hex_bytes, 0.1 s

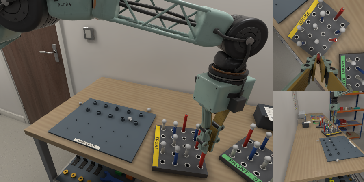R 227 414 396, 0 100 0, 93 0 37, 10. Base. Camera 547, 0 48 87, 100 -1 0

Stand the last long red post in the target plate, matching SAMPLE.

7FF806826800800800FF6800800800
